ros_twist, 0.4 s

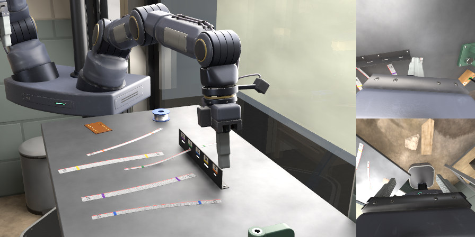R 439 75 1105, 0 0 -100, 0 -100 0, 110. L 491 730 918, 11 14 -98, 81 56 17, 0. Camera 1235 972 1294, -85 -39 -34, -42 91 0

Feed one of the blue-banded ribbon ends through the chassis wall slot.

right_twist: {linear: {x: 0.000, y: 0.000, z: 0.000}, angular: {x: 0.00, y: 0.00, z: 0.00}}
right_gripper: {position: 0.110}
left_twist: {linear: {x: 0.067, y: 0.025, z: 0.000}, angular: {x: 0.24, y: -0.17, z: -0.12}}
left_gripper: {position: 0.000}
